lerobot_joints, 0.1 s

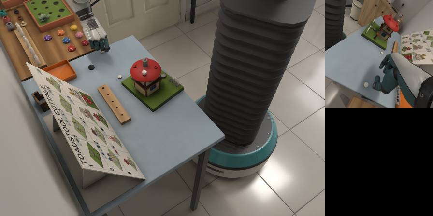R joints 6 61 64 99 -81 -90, 335 -560 853, 0 0 -100, 47 88 0, 13, tips 17 27 107, 17 67 108, 7 44 74, -10 40 66, -21 39 60. Torso joints 402. Base. Camera 1043 107 1684, -52 -29 -80, -46 89 -2
{"j1.pos": 5.9, "j2.pos": 61.5, "j3.pos": 64.2, "j4.pos": 99.0, "j5.pos": -81.3, "j6.pos": -90.1, "grip.pos": 14, "thumb_x.pos": 17.3, "thumb_y.pos": 26.7, "thumb_z.pos": 106.6, "index_x.pos": 17.2, "index_y.pos": 66.8, "index_z.pos": 107.7, "middle_x.pos": 6.5, "middle_y.pos": 43.6, "middle_z.pos": 74.4, "ring_x.pos": -10.0, "ring_y.pos": 39.9, "ring_z.pos": 66.1, "little_x.pos": -21.1, "little_y.pos": 39.2, "little_z.pos": 59.5, "t1.pos": 402.2, "forward.pos": 0.0, "left.pos": 0.0, "turn_left.pos": 0.0}

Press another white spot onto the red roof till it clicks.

{"j1.pos": 11.9, "j2.pos": 57.9, "j3.pos": 51.2, "j4.pos": 94.1, "j5.pos": -83.9, "j6.pos": -98.7, "grip.pos": 14, "thumb_x.pos": 17.6, "thumb_y.pos": 26.5, "thumb_z.pos": 106.4, "index_x.pos": 16.9, "index_y.pos": 66.8, "index_z.pos": 108.2, "middle_x.pos": 6.5, "middle_y.pos": 43.7, "middle_z.pos": 74.6, "ring_x.pos": -10.0, "ring_y.pos": 39.8, "ring_z.pos": 66.1, "little_x.pos": -21.5, "little_y.pos": 39.2, "little_z.pos": 58.8, "t1.pos": 402.2, "forward.pos": -0.1, "left.pos": 0.1, "turn_left.pos": 0.0}
